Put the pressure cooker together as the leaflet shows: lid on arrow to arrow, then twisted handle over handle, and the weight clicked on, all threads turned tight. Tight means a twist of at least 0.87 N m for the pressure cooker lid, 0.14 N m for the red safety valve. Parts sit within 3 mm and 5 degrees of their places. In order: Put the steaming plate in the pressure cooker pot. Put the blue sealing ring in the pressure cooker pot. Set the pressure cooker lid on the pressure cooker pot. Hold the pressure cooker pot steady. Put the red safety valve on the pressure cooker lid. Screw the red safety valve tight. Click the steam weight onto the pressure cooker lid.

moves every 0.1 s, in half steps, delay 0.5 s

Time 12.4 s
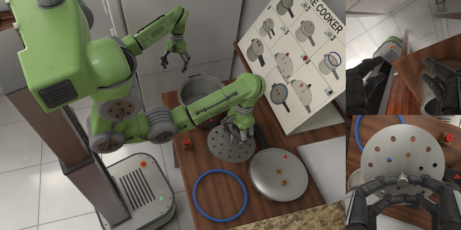C554 R549731403493599487444507582011t518486631i518513631m482506628r482494627e483688383 L494746501490598481596505473076t518546647i518455647m482455647r482546647e435694473

R458498615507506495500e500490543
R450508605514510493500e488502532
R444516594518512492500e479514518
R451518568519512493500
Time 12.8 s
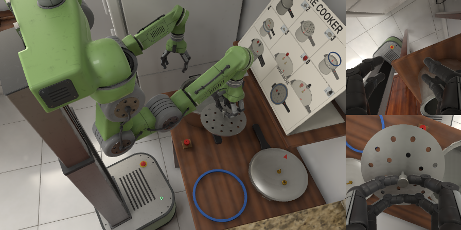C554 R544728425494599485444509582011t518486631i518513631m482506628r482494627e486684393 L494746501490598481596505473076t518546647i518455647m482455647r482546647e435694473

R462516541515510495500
R479510518511506496500
hold
hold
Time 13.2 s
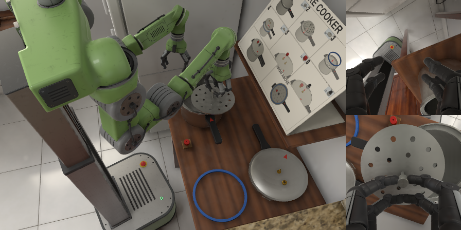C554 R534729450497600491448506585011t518486631i518513631m482506628r482494627e484684400 L494746502490598481596505473076t518546647i518455647m482455647r482546647e435694473

hold
hold
hold
R500496497
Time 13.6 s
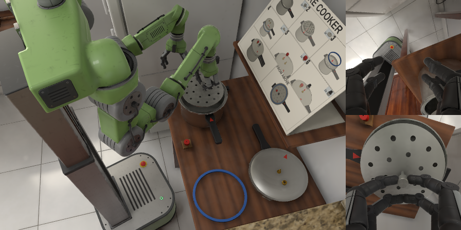C554 R527732458501600500454500589011t518486631i518513631m482506628r482494627e480689400 L494746502490598481596505473076t518546647i518455647m482455647r482546647e435694473

hold
R501498498
hold
R498498499
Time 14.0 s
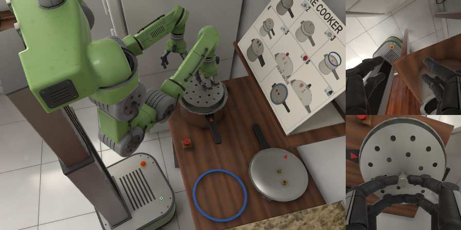C554 R527732458500600500454500589011t518486631i518513631m482506628r482494627e481689399 L494746502490598481596505473076t518546647i518455647m482455647r482546647e435694473

hold
R498504499
R498516499
R498530499501500498500
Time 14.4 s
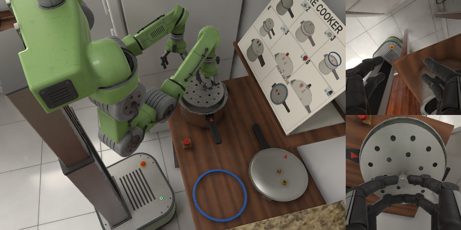C554 R528732458500600500454500589011t518486631i518513631m482506628r482494627e481689400 L494746502490598481596505473076t518546647i518455647m482455647r482546647e435694473

R498544499
R500560497
R500574497
R497582497
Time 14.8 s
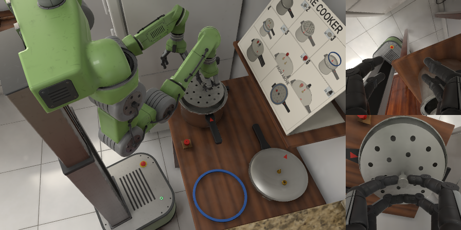C554 R528734458500600500454500589011t518486631i518513631m482506628r482494627e481690400 L494746502490598481596505473076t518546647i518455647m482455647r482546647e435694473

R498580499e495526493
R498568499
R497552497
R497536497
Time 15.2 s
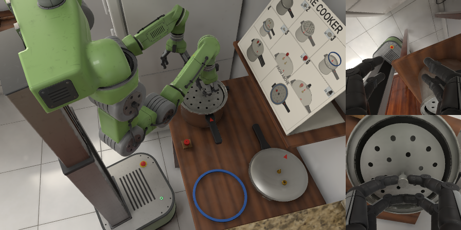C554 R528747458501600500454500589011t518486631i518513631m482506628r482494627e480697399 L494746502490598481596505473076t518546647i518455647m482455647r482546647e435694473

R498522499
R498512499
R500504497
hold
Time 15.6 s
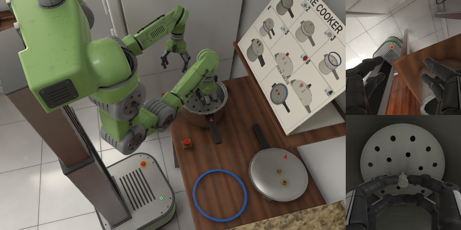C554 R528762458501600500454500589011t518486631i518513631m482506628r482494627e479702398 L494746502490598481596505473076t518546647i518455647m482455647r482546647e435694473

hold
R498498499
R498500499t500504497i500493496m500497498r500503498
Rt500501500i500499500m500499500r500501500
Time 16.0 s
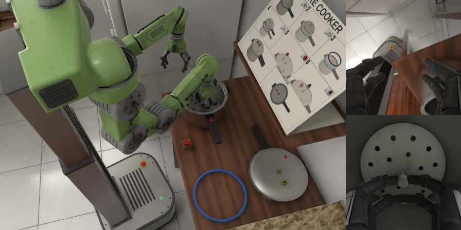C554 R528766458501600501454500589011t518486631i518513631m482506628r482494627e479703397 L494746502490598481596505473076t518546647i518455647m482455647r482546647e435694473

Rt500499500i500501500m500501500r500499500
Rt500499500i500501500m500502500r500498500
Rt500498500i500502500m500502500r500498500
Rt500497500i500502500m500503500r500497500
R498484499t500493500i500508499m500510501r500490501
R498456499t500495500i500506500m500511502r500489502
R502424491500502500500t500498500i500503500
R507400480500504500500t500501500m500505501
R519394460500508500500r500498501
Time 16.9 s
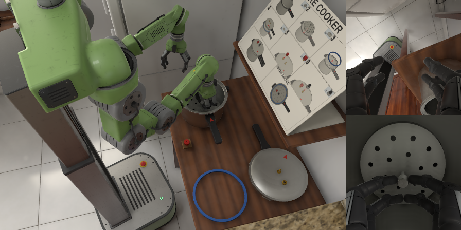C554 R528766458501600501454500589017t518483631i518516631m482509628r482491628e479703397 L494746502490598481596505473076t518546647i518455647m482455647r482546647e435694473

R532408433500514500500
R542438409500518500500r500499501
R551472393498522499500
R552500386498526499500
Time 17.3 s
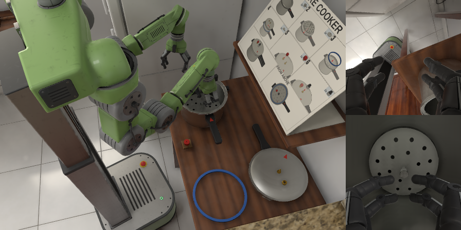C554 R529751457501600501455499589027t518479631i518521631m482519630r482481630e479699397 L494746502490598481596505473076t518546647i518455647m482455647r482546647e435694473

R550520385498526499500
R546536386498526499500e495512466
R543544387498526499500
R536550386498526499500
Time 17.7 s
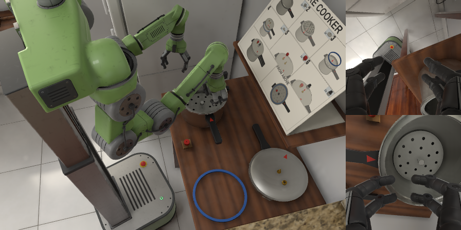C554 R538737439503600502466499594026t518479631i518521631m482520630r482480631e479694390 L494746502490598481596505473076t518546647i518455647m482455647r482546647e435694473

R528554386500528500500
R518556385500530500500
R507560386499532502500
R489564394497534503500
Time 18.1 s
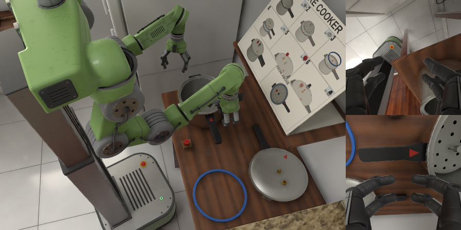C554 R549744415503600502485498599026t518479631i518521631m482520630r482480631e478697382 L494746501490598481596505473076t518546647i518455647m482455647r482546647e435694473

R468566406497534503500
R454556431496530502500
R448538465496522502500
R460522489497512503500
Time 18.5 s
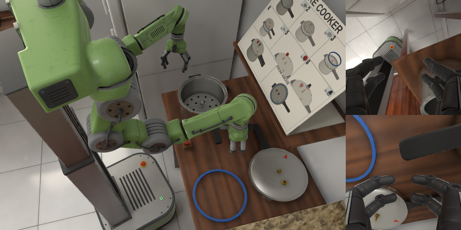C554 R553756391502600502507497600026t518479631i518521631m482520630r482480631e476703376 L494746501490598481596505473076t518546647i518455647m482455647r482546647e435694473

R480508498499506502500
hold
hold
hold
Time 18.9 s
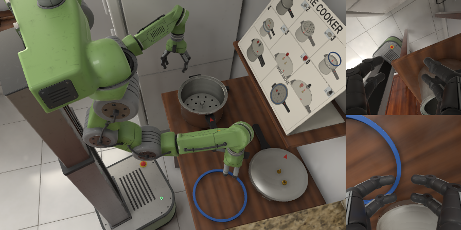C554 R545767376501600501528499596026t518479631i518521631m482520630r482480631e468707373 L494746501490598481596505473076t518546647i518455647m482455647r482546647e435694473

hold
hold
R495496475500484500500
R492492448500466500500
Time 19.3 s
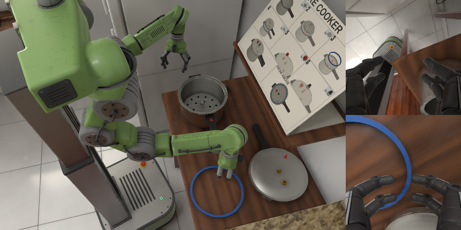C554 R543769376500600500531500595026t518479631i518521631m482520630r482480631e466707373 L494746501490598481596505473076t518546647i518455647m482455647r482546647e435694473

R491484428500452500500
R489480416498444499500
R488486410498440499500
R488498410500440500500
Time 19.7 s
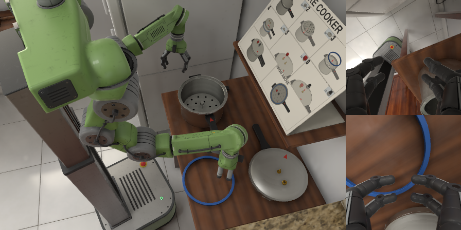C554 R543768374500600500526500597026t518479631i518521631m482520630r482480631e466707373 L494746501490598481596505473076t518546647i518455647m482455647r482546647e435694473

R490520417499448502500e515490489
R492542427497456500500e515498489
R495546451497472500500e511506491
R494542473497486500500e507510495
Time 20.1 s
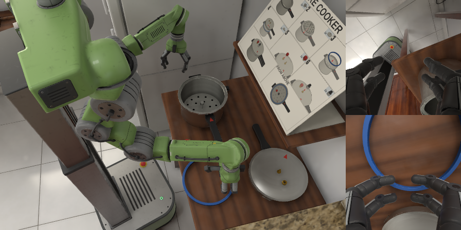C554 R541765357501600501487500599026t518479631i518521631m482520630r482480631e465705372 L494746501490598481596505473076t518546647i518455647m482455647r482546647e435694473

R496530489498494499500
R497522497
hold
hold
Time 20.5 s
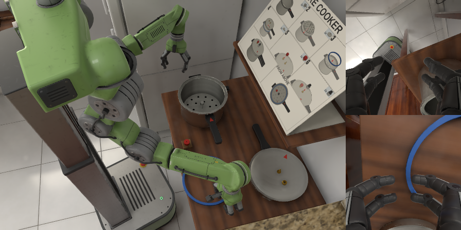C554 R540772342500600501456499590026t518479631i518521631m482520630r482480631e469704370 L494746501490598481596505473076t518546647i518455647m482455647r482546647e435694473

Ri500500502m500502502
hold
R498508499i500500503m500502503
R497494503
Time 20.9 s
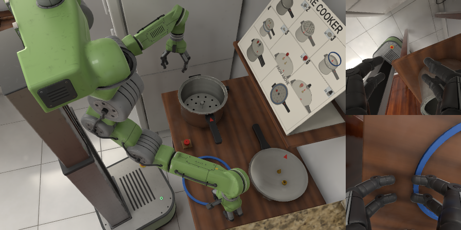C554 R540776341500600501454500589025t518479631i518520629m482519629r482480631e469705369 L494746502490598481596504473076t518546647i518455647m482455647r482546647e435694473

R492478509i500500503m500503503
R486478519
R480490525i500500499m500500499
R484508521m500499499
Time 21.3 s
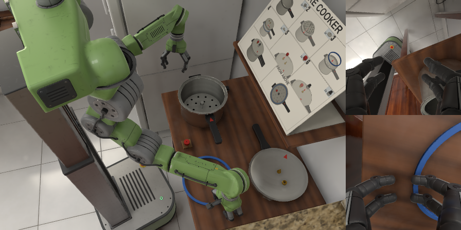C554 R540776341500600501454499589025t518479631i518520629m482519629r482480631e469705369 L494746502490598481596505473076t518546647i518455647m482455647r482546647e435694474

R492520512
R497522503
R500516500
R498508499
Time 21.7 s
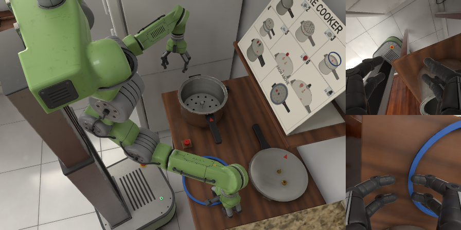C554 R537773344500600500454500589025t518479631i518520632m482522632r482480631e465704371 L494746501490598481596505473076t518546647i518455647m482455647r482546647e435694473

hold
hold
R497500500
Rt500503500i500497500m500497500r500503500
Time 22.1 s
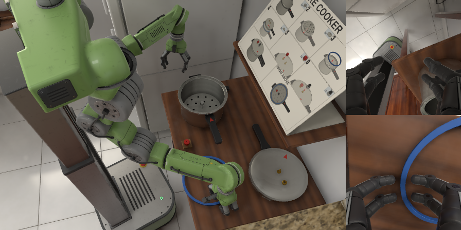C554 R537777346500600500454500589025t518479631i518520631m482521631r482480631e465706371 L494746501490598481596505473076t518546647i518455647m482455647r482546647e435694473

Rt500505500i500495500m500495500r500505500
Ri500495500m500495500r500505500
R498500499500498500500t500504500i500495500m500495500r500505500
Ri500495500m500495500r500505500
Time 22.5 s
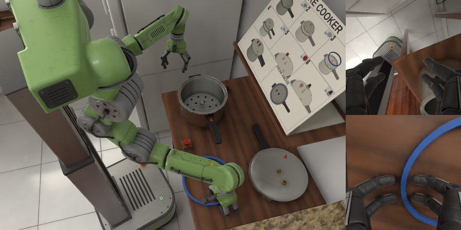C554 R537778346500600500454500589025t518479631i518520631m482521631r482480631e464706371 L494746501490598481596505473076t518546647i518455647m482455647r482546647e435694473

R497500500t500503500i500495500m500495500r500505500
R497502500t500503500i500498500m500495500r500505500
Rt500504500i500501500m500495500r500505500
Rt500504500m500499500r500500499
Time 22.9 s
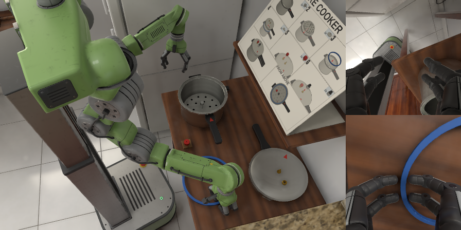C554 R537778346500600500454500589015t518484631i518515631m482516631r482485631e464706371 L494746501490598481596505473076t518546647i518455647m482455647r482546647e435694473

Rt500504500
Rt500501499i500496498m500495498r500505498
R497502500500502500500t500505496i500488494m500487493r500513494
R497500500t500510493i500481489m500481488r500519489
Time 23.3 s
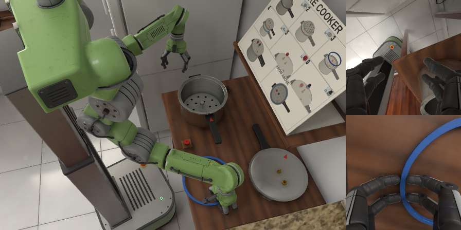C554 R537778346500600500453500588008t518488631i518512631m482511631r482489631e464706371 L494746501490598481596505473076t518546647i518455647m482455647r482546647e435694473

R497492500t500511492i500481488m500479486r500520486
R498480499r500521486
R501464498500498500500
R504452495502494501500
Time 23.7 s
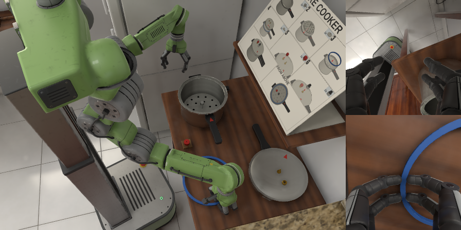C554 R537778346500600500454500589005t518490630i518511630m482511631r482490630e464706371 L494746501490598481596505473076t518546647i518455647m482455647r482546647e435694473

R509446492503490503500
R512450492502488504500
R508466494
R503486497502498501500
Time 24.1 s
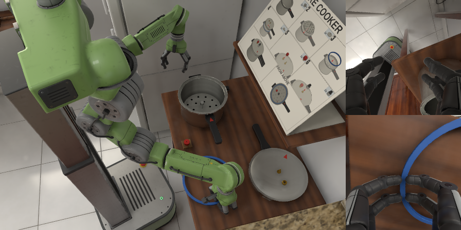C554 R537774346500600500454500589005t518491630i518511630m482510631r482490630e464705372 L494746501490598481596505473076t518546647i518455647m482455647r482546647e435694473

hold
hold
R505476497502492501500
R515450498503482503500
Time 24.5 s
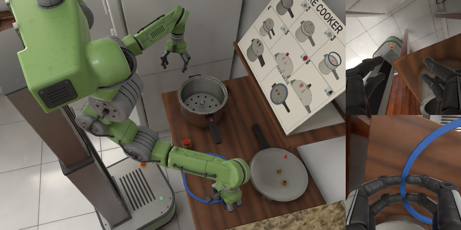C554 R539764344498600501448499585005t518491630i518511630m482510631r482490630e467701370 L494746501490598481596505473076t518546647i518455647m482455647r482546647e435694473

R526426512507476504500
R533414535507474504500
R534420564505478504500
R529436589505486504500
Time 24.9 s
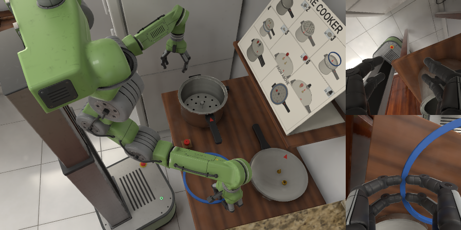C554 R539762344498600502446497584005t518491630i518511630m482510631r482490630e468701370 L494746501490598481596505473076t518546647i518455647m482455647r482546647e435694473

R523452605503494503500
R519464612502498501500
R513474615500498500500
R508480616500500500500
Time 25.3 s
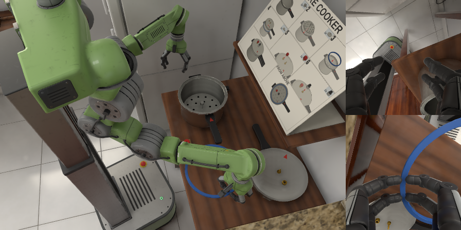C554 R546746351495600505432493573005t519491630i518511630m482510631r482490630e475693369 L494746501490598481596505473076t518546647i518455647m482455647r482546647e435694473

R501488618500502500500
R495492618500502497500
R488498617500502497500
R484502619500502497500
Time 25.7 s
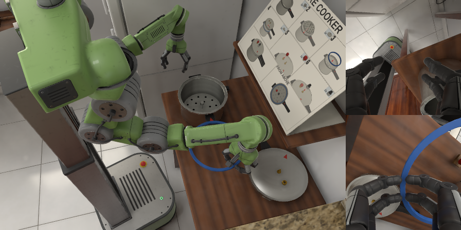C554 R550738375494600504430493571005t519491630i518511630m482510631r482490630e479690373 L494746501490598481596505473076t518546647i518455647m482455647r482546647e435694473

R478508616500504494500
R474512615500504494500
R472514611500502494500
R470516604500502494500e504512535
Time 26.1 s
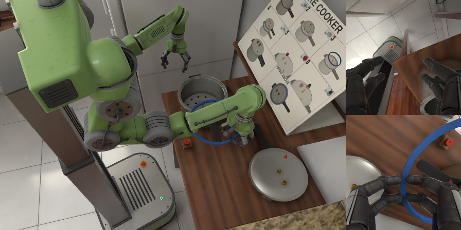C554 R549736403495600502430495572005t519491630i518511630m482510631r482490630e480691379 L494746501490598481596505473076t518546647i518455647m482455647r482546647e435694473

R474516578500502494500
R481514552500502497500
R490508526
hold
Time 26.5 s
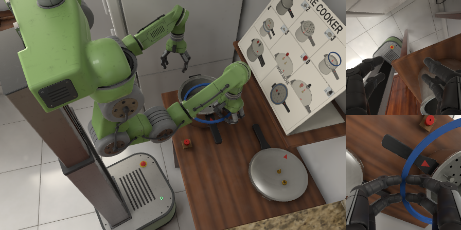C554 R545738425499600500431499573005t519491630i518511630m482510631r482490630e481695386 L494746501490598481596505473076t518546647i518455647m482455647r482546647e435694473

hold
hold
R500508497501500498500
R501518498
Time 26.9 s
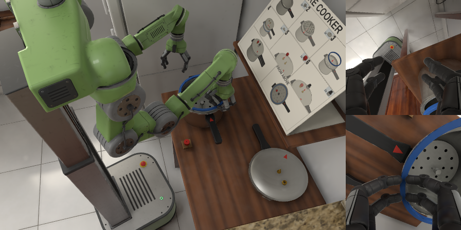C554 R541741437501600499432502574005t519491630i518511630m482510631r482490630e482697391 L494746502490598481596505473076t518546647i518455647m482455647r482546647e435694473

R500516500m500479485r500520487
R497510500502500501500
R496508502503500503500
R497506500503500503500
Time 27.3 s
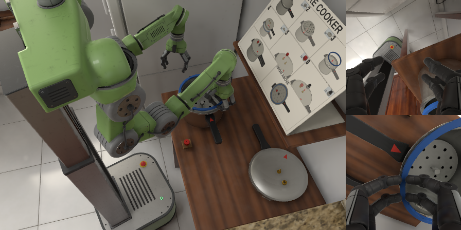C554 R541742437501600499432501574005t519491630i518511630m482510631r482490630e481697391 L494746501490598481596505473076t518546647i518455647m482455647r482546647e435694473

R497502500
hold
hold
hold
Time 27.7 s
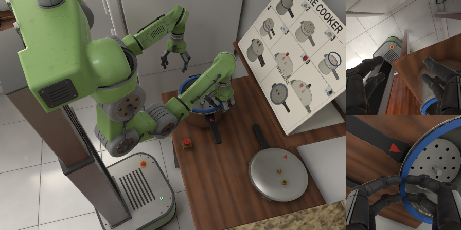C554 R541745438501600500432500574005t519491630i518511630m482510631r482490630e481699390 L494746502490598481596505473076t518546647i518455647m482455647r482546647e435694473

Rt500505497i500490494m500488493r500511494
Rt500500499i500499500m500499500r500501500
Rt500499500i500501500m500501500r500499500
Rt500498500i500502500m500502500r500498500
Rt500498500i500502500m500502500r500498500
Rt500497500i500503500m500503500r500497500
R498492499t500492500i500508500m500508500r500492500
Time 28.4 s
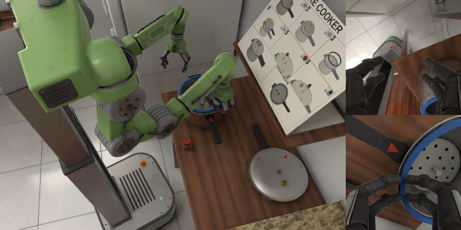C554 R541746438500600501432499574005t519491630i518511630m482510631r482490631e481699390 L494746501490598481596505473076t518546647i518455647m482455647r482546647e435694473

R498482499i500506500m500507499
R497470497
R497464497
R498462499i500501500
